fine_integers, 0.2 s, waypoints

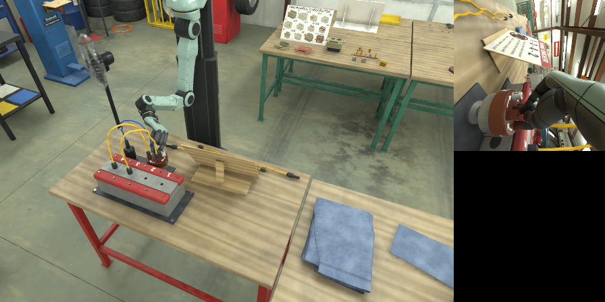R 642 -96 152, 71 -12 -69, 37 90 22, 2, tips 15 42 148, 22 72 150, 8 54 76, -14 52 68. Base. Camera 1749 381 1186, -73 -8 -67, -9 100 -2
64181,-9628,15202,5527,22666,690,181,1489,4222,14754,2220,7193,14980,848,5434,7572,-1362,5204,6758,0,0,0

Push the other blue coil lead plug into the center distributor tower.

64349,-9630,15434,5384,22796,298,0,2340,7491,13338,2764,3772,13359,847,5353,7635,-1360,5210,6755,0,0,-13
